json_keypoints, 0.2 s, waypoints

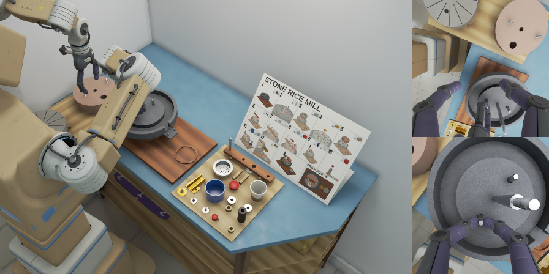R 458 -48 143, 18 8 -98, 43 -90 1, 5, tips 0 -10 146, 0 11 147. L 410 90 258, 0 1 -100, 97 23 0, 61, tips 0 39 146, 0 -39 146. Base. Camera -296 -808 1229, 55 33 -77, 51 -86 0
{"right": {"points": [436.3, -57.3, 260.7, 452.8, -36.5, 142.9, 463.6, -59.1, 143.1], "thumb": [0.0, -10.5, 145.8], "index": [0.0, 11.1, 146.7]}, "left": {"points": [410.6, 89.0, 377.5, 449.5, 99.0, 257.4, 370.8, 80.2, 257.7], "thumb": [0.0, 39.0, 146.0], "index": [0.0, -38.5, 146.1]}, "base": [0.0, 0.0, 0.000]}

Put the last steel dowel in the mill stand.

{"right": {"points": [436.8, -57.5, 255.2, 454.4, -39.0, 137.6, 463.0, -57.0, 137.7], "thumb": [0.0, -3.4, 143.6], "index": [0.0, -0.2, 142.3]}, "left": {"points": [410.7, 88.7, 377.5, 449.7, 99.0, 257.4, 370.7, 80.1, 257.6], "thumb": [0.0, 38.6, 146.1], "index": [0.0, -38.0, 146.2]}}
